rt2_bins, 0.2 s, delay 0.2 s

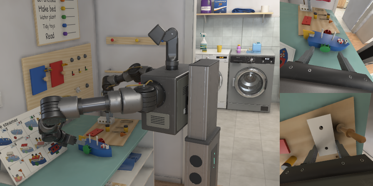R 674 -348 37, 0 0 -100, 22 -97 0, 55. L 529 181 103, -13 -83 -53, -99 15 0, 76. Base. Camera -526 1385 792, 46 -85 -26, -88 -48 -2

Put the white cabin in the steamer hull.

0 127 130 155 128 128 128 149 128 128 128 128 128 128 78 128 128 128
